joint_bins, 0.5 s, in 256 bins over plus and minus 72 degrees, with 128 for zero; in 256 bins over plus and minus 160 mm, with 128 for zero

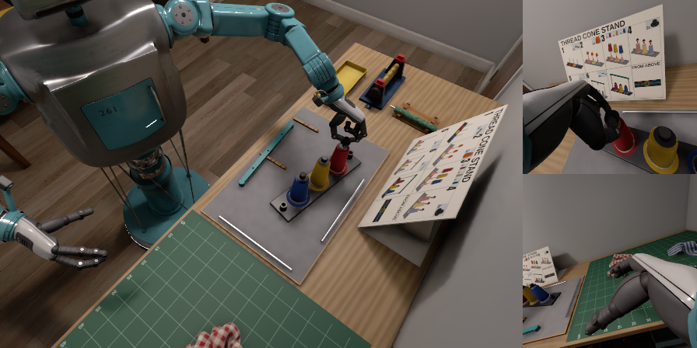R joints 5 64 2 132 75 -40 64, 448 -205 209, 10 86 -50, 99 -12 0, 96, tips 15 -12 123, 21 106 124, 4 106 125. L joints 48 73 -37 101 49 -65 81, 561 470 149, 28 -26 -92, -67 -74 0, 5, tips 17 -33 106, 18 -60 107, 6 -45 62. Torso joints 285. Base. Camera 878 -73 860, -44 33 -84, 59 81 1

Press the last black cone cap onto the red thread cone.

128 128 128 128 128 128 128 255 128 128 128 128 128 128 128 128 128 126 128 127 128 126 131 130 0 128 128 128 128 128 128 128 128 128 128 128 128 128
